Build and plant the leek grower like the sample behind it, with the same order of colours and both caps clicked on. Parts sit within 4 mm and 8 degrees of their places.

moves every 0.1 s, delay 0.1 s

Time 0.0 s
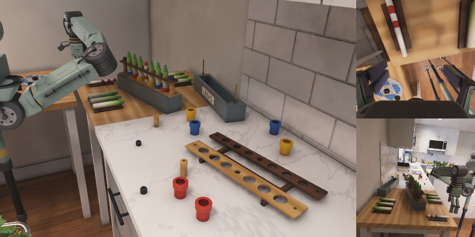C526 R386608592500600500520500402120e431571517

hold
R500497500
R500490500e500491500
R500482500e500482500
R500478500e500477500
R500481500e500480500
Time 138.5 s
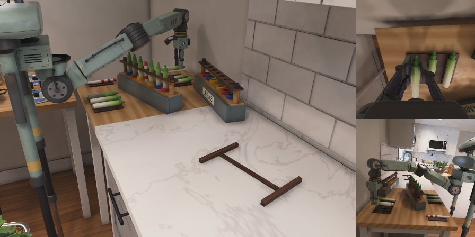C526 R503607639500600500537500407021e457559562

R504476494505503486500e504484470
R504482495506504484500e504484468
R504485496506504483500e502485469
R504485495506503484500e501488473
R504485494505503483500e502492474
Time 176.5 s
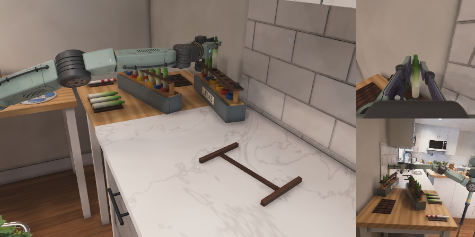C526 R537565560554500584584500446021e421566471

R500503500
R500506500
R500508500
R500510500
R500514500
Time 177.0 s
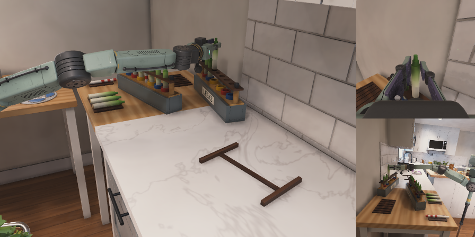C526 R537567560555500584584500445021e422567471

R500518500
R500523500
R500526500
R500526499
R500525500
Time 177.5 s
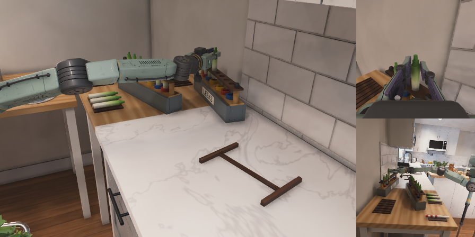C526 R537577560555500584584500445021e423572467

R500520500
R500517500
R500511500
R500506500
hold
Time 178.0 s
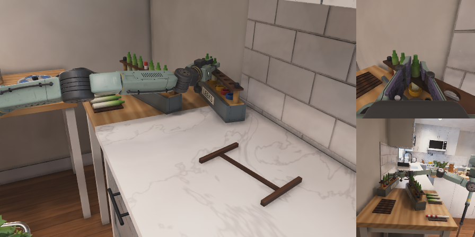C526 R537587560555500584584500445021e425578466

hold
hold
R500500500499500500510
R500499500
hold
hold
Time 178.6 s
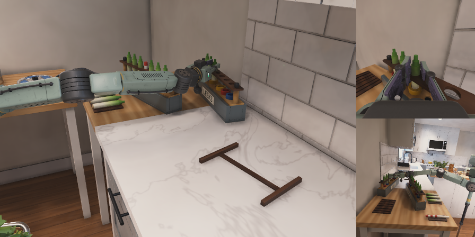C526 R537588560555500584584500445026e425578466

hold
hold
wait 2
R499489498
R497476496
R494461496501501500500
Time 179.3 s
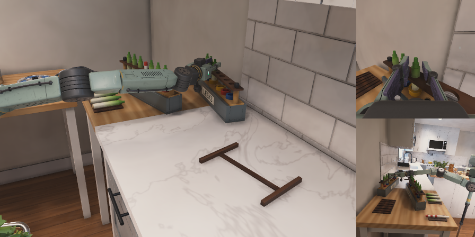C526 R537584559555500584584500445031e424577465

R492453500501503500509
R487450507501504499500
R481450513502504499500
R476456516502504499500
R470460520501504499500
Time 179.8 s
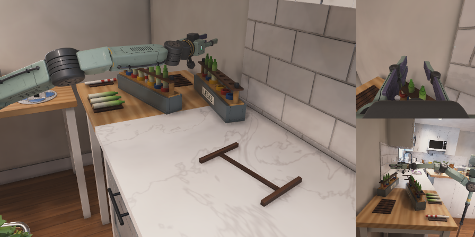C526 R530559562560498580580500440040e419562463

R466467521500505500500
R461472523499505501500
R458478524499504501500
R455483525498504501500e504511493
R455489523497505502500e508517498
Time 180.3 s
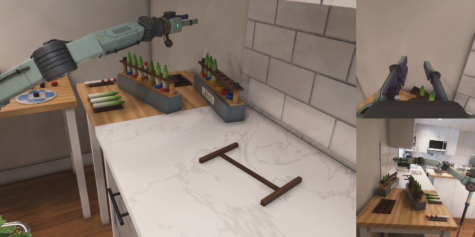C526 R509544574567499575575500433040e415556457

R454493523496505504500e509517505
R452496524495504505500e509515512
R453501524494504506500e509514519
R452505524493505508500e506505524
R453509523492505509500e502497527
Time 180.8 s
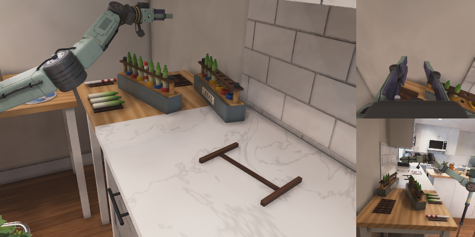C526 R483541587572511568569500427040e420564460

R452513523491505510500e501496532
R453517522490505511500e501500538
R456520521490505513500e499499540
R457524520489505514500e498503544
R461525518489505514500e495500543
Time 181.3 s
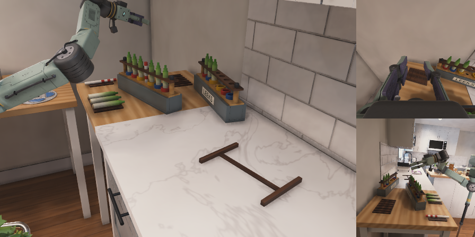C526 R458549598573537558562501421040e420563478

R463529517489505515500
R468529515489504515500
R471529513489504515500
R474529512490504516500
R475531511490504516500
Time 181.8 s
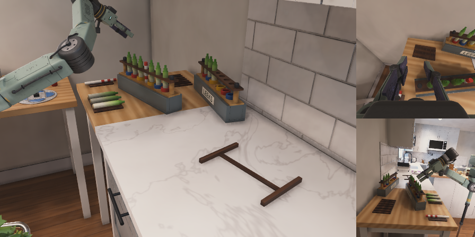C526 R440565606563566541555500417040e416562498

R477532509490503516500
R479532509490503516500
R482531508491503516500
R483531507491504516500
R485532506491504516500
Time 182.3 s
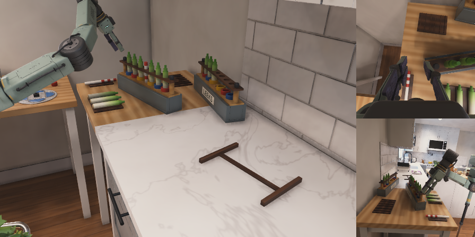C526 R428582611541588524550500413040e411565513

R486532506491503516500
R488533505491503517500
R489531505492503516500e490510518
R491529504493503514500e491507513
R493525502494502512500
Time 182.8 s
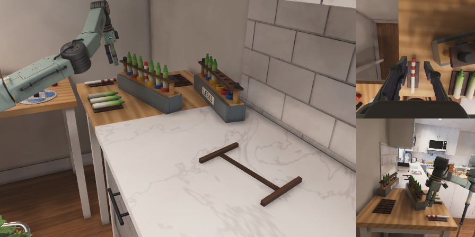C526 R421599614514599507544500410040e406571525

R496520501496502510500
R498515501497502508500
R498508501
R499502500499500501500
hold
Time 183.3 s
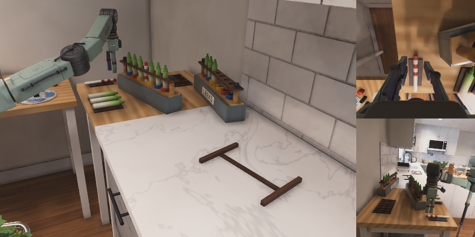C526 R419607615500600500542500409040e403575531

hold
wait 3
R501499501
hold
hold
hold
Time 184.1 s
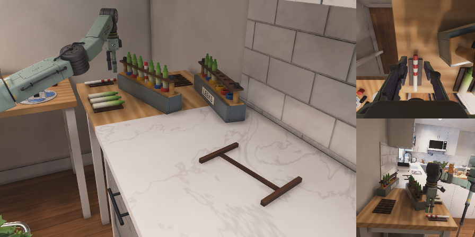C526 R420607615500600500542500409040e402575531

R499510500e504502495
R499520500501500500487e509504492
R500524500e509506493
R501522500500500500481e507510494
R500517501
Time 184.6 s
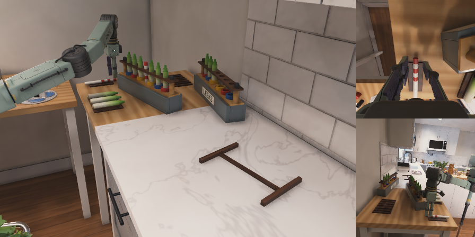C526 R420615615500600500542500409031e405576529

R500512500
R500506500
hold
hold
R500500500500500500489
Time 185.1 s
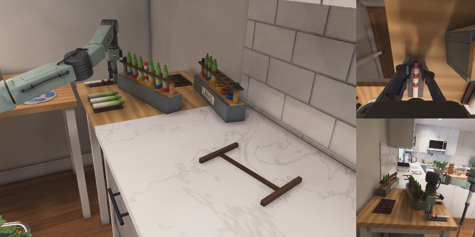C526 R420619615500600500542500409021e406580528

hold
hold
R500501500
hold
R500501500500500500494
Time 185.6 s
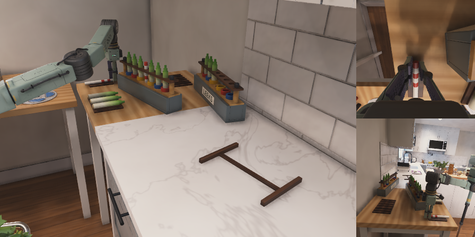C526 R420619615500600500542500409014e406580528

hold
hold
R500492500
R500483500
R501470500501500498500
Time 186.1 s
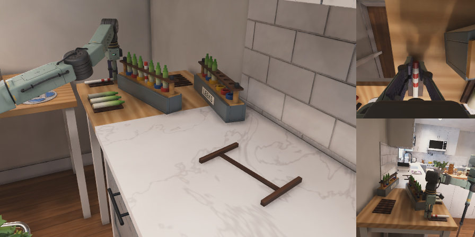C526 R420617615500600500542500409014e406579528

R502462500502501495500
R504462501505501490500
R505467501507502485500
R507469500507502483500
R507469499507502483500
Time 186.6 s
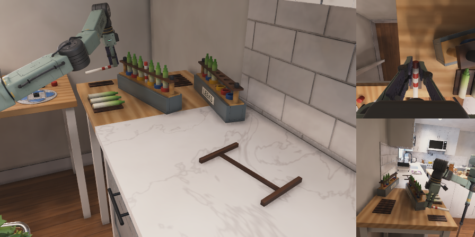C526 R422599615517598508540500408014e405569526

R508469499507502482500
R509469499507502482500
R510469498507502483500
R510469498507502483500
R511469497507502482500e501492490
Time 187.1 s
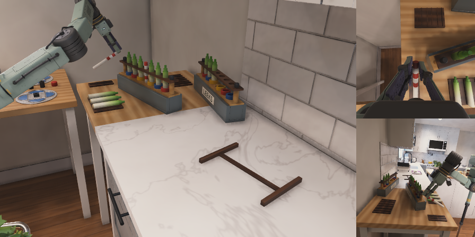C526 R427582614548585519536500407014e405558518

R511467496507502482500e503497491
R513467495506502482500e504500493
R514466495506501482500e504499492
R516468494506501482500e506501491
R518466492507501481500e507501489
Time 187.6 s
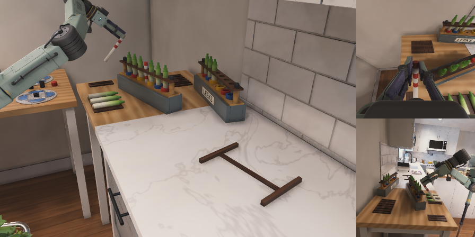C526 R433564612574562527534500406014e406555513

R519466490507501481500e508503489
R522465488506501482500e508502485
R525465486506501482500e507497480
R527466484506500481500e507494475
R531467481506499481500e508493468
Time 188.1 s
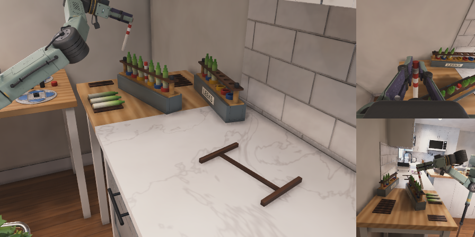C526 R445546606590530531532500405014e410556505

R536468478507499482500e507491463
R539472475506498483500
R541475472505497485500
R544481470505496487500
R545485469505496488500
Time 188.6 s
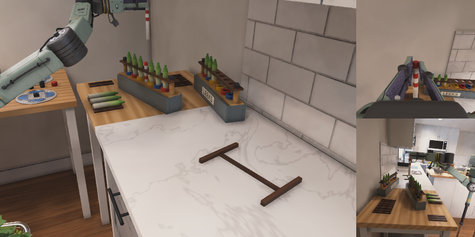C526 R465530593593498536536500407014e414553486

R544490470504495490500
R545493469503495492500e509520464
R546497468503494494500
R546501468502493496500
R547504469501492498500
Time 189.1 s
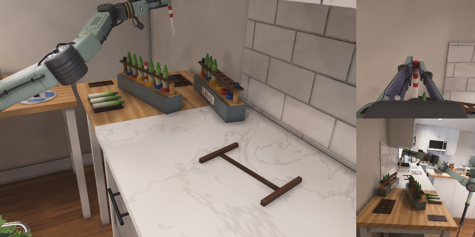C526 R490526576588482544545500410014e419561466

R546507469501491500500
R544511472500491501500
R545515472498491502500
R546520474497490503500
R544522476497489504500
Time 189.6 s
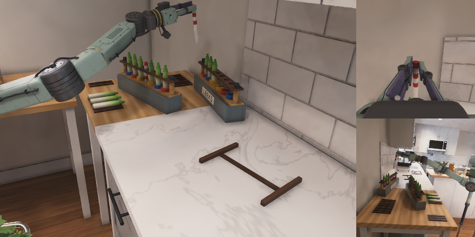C526 R514532561580483558559500419014e420569453

R540525480496489505500
R536526483496490505500
R533526484496491505500e493472526
R529527488496492504500e500488530
R520527494495493504500e505500526
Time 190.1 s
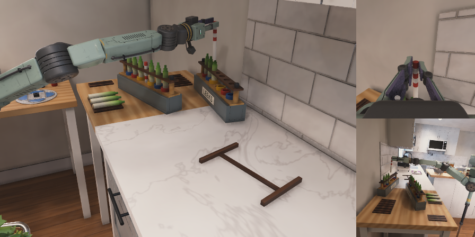C526 R535546551568494573573500432014e416558457

R512523498496495503500e506507518
R506516499497497502500
R502506500499499501500
hold
hold
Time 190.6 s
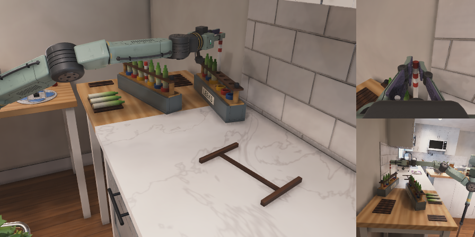C526 R540554550563500578578500437014e418560466

R500503500
R500506500499500501500
R500508500
R499509500
R500516500
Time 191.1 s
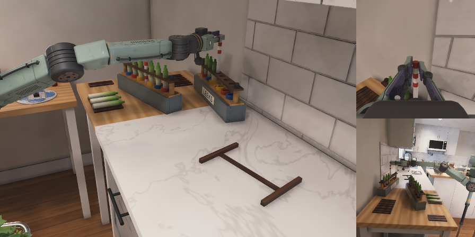C526 R539557550563501577577500437014e418560465

R500522500
R500527500
R500529499
R500531500
R501530500
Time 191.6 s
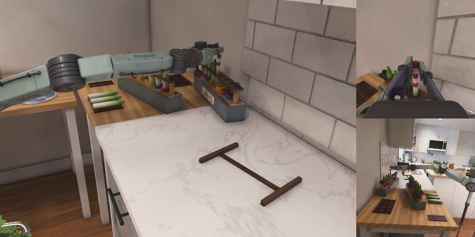C526 R539570549563501577577500437014e420566460

R500530500
R500530500
R500526500
R500520500
R500512500
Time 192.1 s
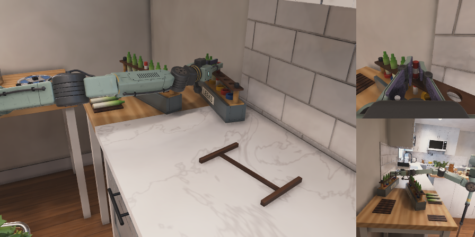C526 R540585550563501577577500437014e423577456

R500506500
hold
hold
R499500500500500500510
hold
R500499500
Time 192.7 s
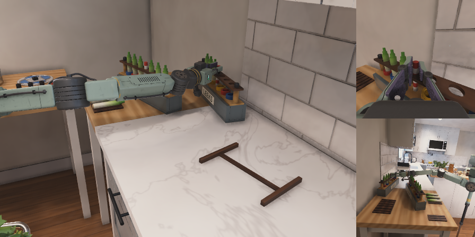C526 R540588550563501577577500437014e423580456

hold
hold
hold
hold
hold
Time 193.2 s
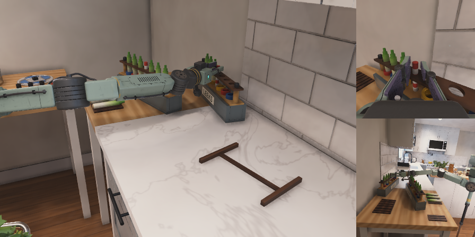C526 R540587550563501577577500437024e423580456

hold
R493499491
R486495482
R480483475499502501500
R475470476498504502516
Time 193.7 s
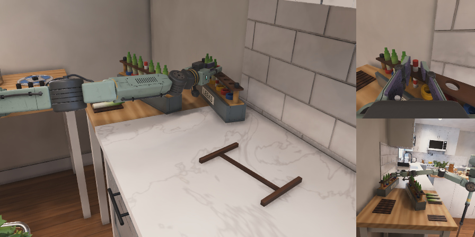C526 R537587546564501577577500436024e422579449

R470462481497505502500
R466462489497505503500
R462466498497506504500
R459470503496506504500
R455474507495505504500e474465490
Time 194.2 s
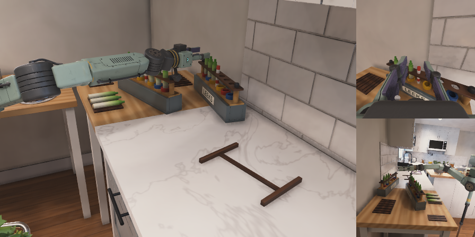C526 R520569537571508570571501429040e410562434

R452479510495505505500e477472492
R450485513494505507500e482481493
R450490515493505508500e489488496
R450494516493505509500e496494500
R450497517492505510500e502500504
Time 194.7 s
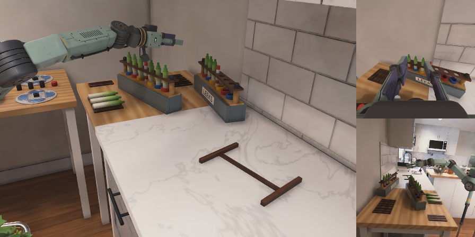C526 R494558543576522562563500422040e399550429

R450501517491504512500e509504510
R449505518491504514500e515506516
R451509518491505515500e521508523
R454514517490504515500e524511530
R456518517490504516500e527515536
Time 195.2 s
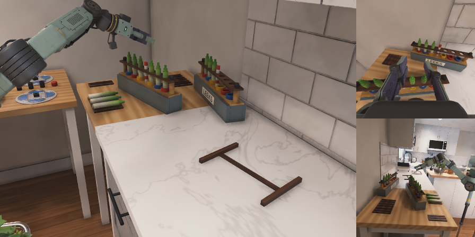C526 R467559551573547550556500417040e404552435

R460521515490504516500e527518540
R465523514490504516500e524518541
R467526513490503517500e517511538
R471528511490503517500e510503532
R473529510490503517500
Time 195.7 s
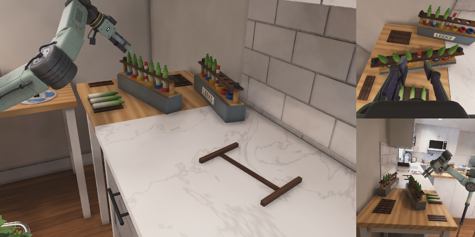C526 R447570558558574534551500414040e416559454

R477530509491503517500
R479531508491503516500
R481532507491503517500
R484531506492502516500e504507519
R486533505492502517500e504508517
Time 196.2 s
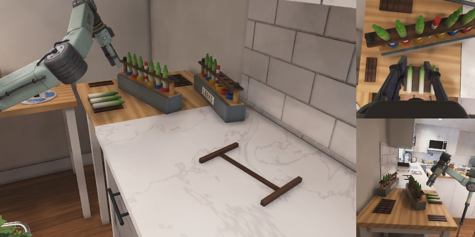C526 R434587563534592517546499411040e419561467

R488532504493502516500e506513517
R490529503493502515500
R493525502494502513500
R496520501495502510500
R498514501497501507500
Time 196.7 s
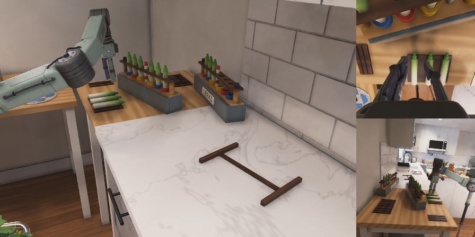C526 R428603565507600503542500409040e422567476

R499508500
R500502500500500501500
hold
hold
R499510500
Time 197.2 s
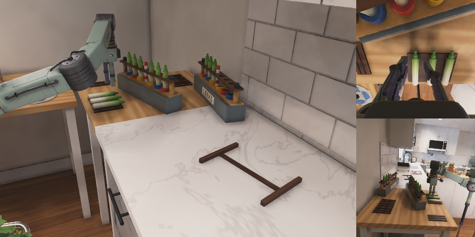C526 R427607565500600500542500409040e423570478

R498519500500500500494
R499523500
R500521500500500500489
R500517499
R500511500
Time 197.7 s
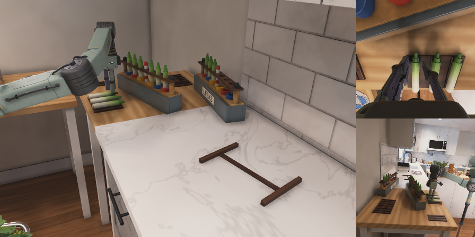C526 R427616565500600500542500409031e424574477

R500505500
hold
hold
R500500500500500500492
hold
R500501500
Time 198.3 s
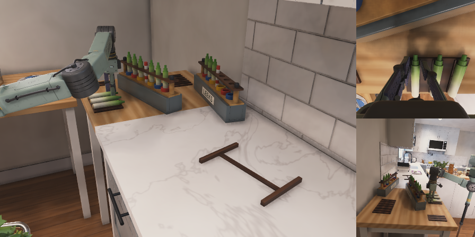C526 R427619565500600500542500409028e424576476

hold
R500501500500500500497
hold
hold
hold
R500493500
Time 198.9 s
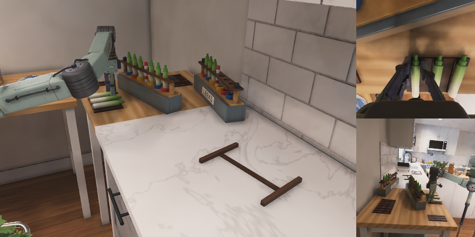C526 R427619565500600500542500409021e424576476

R500484500
R502471499
R505461499
R511455497502499495500
R515453496504498490500
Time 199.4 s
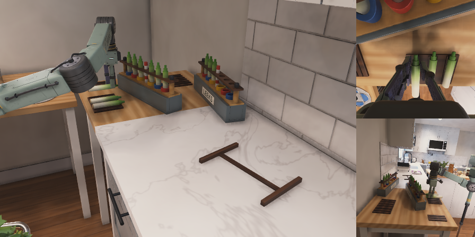C526 R428607564500600500542500409021e423570477

R519452495506498487500
R522451495507498486500
R526452495507498485500
R527455495507498485500
R530457494507498485500
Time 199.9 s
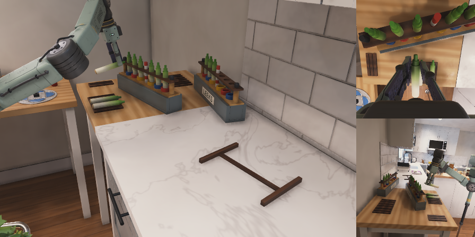C526 R439582562523597511545500411021e418558472

R533459493508498485500
R537461492508498485500
R539465492508498486500e503507491
R541469492508497486500e506512492
R546474492508497485500e505511489
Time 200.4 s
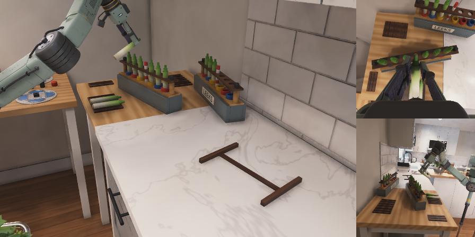C526 R457559558547585526548500412021e415553466

R547478491508498485500e507516490
R549483490508498486500e509521491
R552488491509498486500e508521489
R551492491509498486500e506520486
R551495490509498486500e506522486
